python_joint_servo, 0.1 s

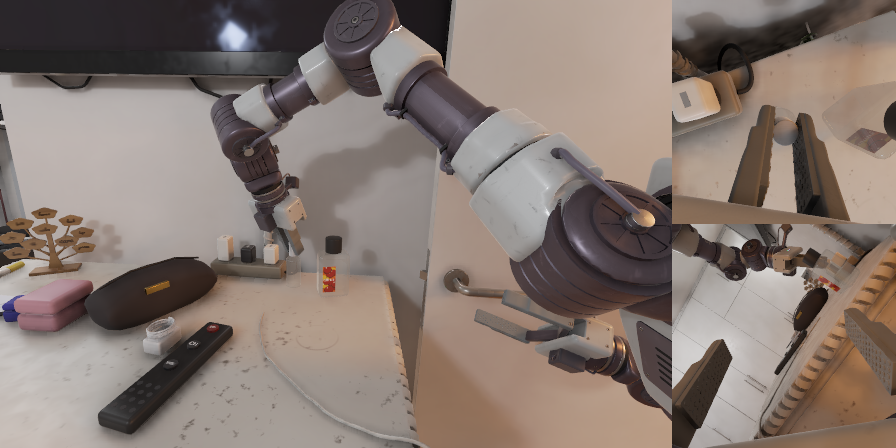R joints 38 21 -103 131 33 -10 -113, 277 187 57, 23 93 27, 73 2 -68, 104. L joints 138 29 115 87 67 31 -55, 450 544 75, 36 -26 -90, -57 -82 0, 17. Torso joints 767. Camera -218 417 320, 96 6 -26, 7 -100 2
right.servo_j([0.656, 0.368, -1.797, 2.281, 0.567, -0.176, -1.973])
right.gripper.move(0.104)
left.servo_j([2.408, 0.511, 2.012, 1.520, 1.175, 0.537, -0.953])
left.gripper.move(0.017)
torso.move(0.767)

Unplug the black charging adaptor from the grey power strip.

left.servo_j([2.407, 0.503, 2.006, 1.531, 1.172, 0.527, -0.963])
left.gripper.move(0.014)
